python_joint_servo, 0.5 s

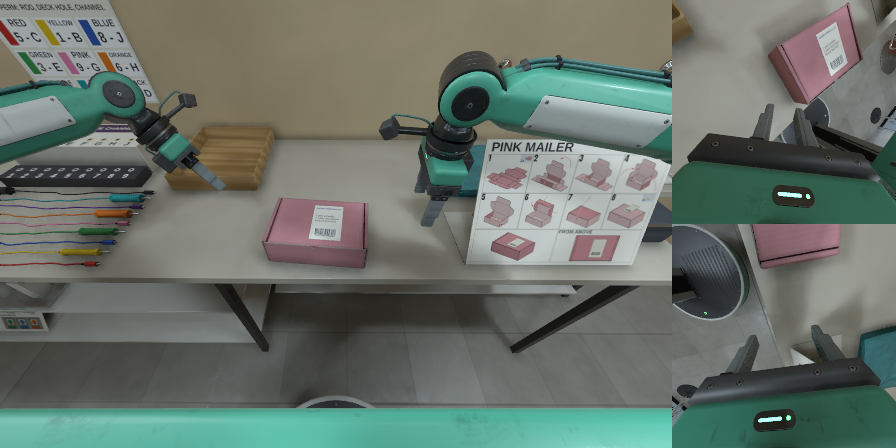R joints 107 45 -91 119 102 -93 -12, 490 -171 211, 7 -1 -100, 99 -7 7, 78. L joints 109 61 -105 101 123 -71 -10, 577 268 191, 1 -50 -86, -71 -61 35, 30. Torso joints 544. Base. Head 0 47. Camera 134 0 535, 68 0 -73, 0 -100 0
right.servo_j([1.870, 0.789, -1.590, 2.079, 1.777, -1.622, -0.206])
right.gripper.move(0.078)
left.servo_j([1.904, 1.063, -1.829, 1.765, 2.151, -1.241, -0.179])
left.gripper.move(0.030)
torso.move(0.544)
base.move(0.000, 0.000, 0.000)
head.move(0.000, 0.819)

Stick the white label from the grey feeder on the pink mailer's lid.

right.servo_j([1.870, 0.791, -1.590, 2.079, 1.779, -1.628, -0.210])
